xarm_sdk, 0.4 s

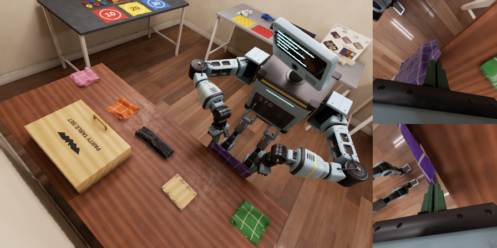R 468 -129 88, 1 20 -98, 95 -30 -5, 2. L 470 124 87, 2 -14 -99, 85 53 -6, 2. Base. Camera 1193 28 1005, -57 -30 -76, -64 75 19
right.set_servo_cartesian([468.2, -128.7, 88.2, -177.1, -11.5, 71.8])
right.set_gripper_position(17)
left.set_servo_cartesian([469.6, 124.4, 86.7, -176.8, 7.5, 122.3])
left.set_gripper_position(14)
base.move(0.0, 0.0, 0.0)

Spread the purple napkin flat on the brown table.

right.set_servo_cartesian([488.7, -128.9, 74.8, -176.3, -11.3, 71.7])
right.set_gripper_position(32)
left.set_servo_cartesian([490.4, 124.3, 73.5, -176.0, 7.3, 122.4])
left.set_gripper_position(0)
base.move(0.1, 0.0, 0.0)
